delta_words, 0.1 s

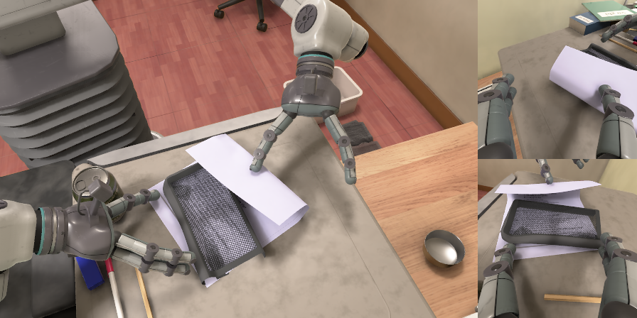R -146 507 268, 76 57 31, 47 -15 -87, 126, tips 0 -75 146, 12 74 147, -12 74 146. L 69 479 348, -17 53 -83, -96 9 26, 126, tips 0 75 145, 12 -74 147, -12 -74 147. Camera 571, -5 79 61, 100 7 0

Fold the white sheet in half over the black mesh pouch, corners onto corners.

R left 3 down 7 near 3 tipaway 2 cw 3 tipright 1t500500500i500501500m500500501 L right 0t500501500m500501501
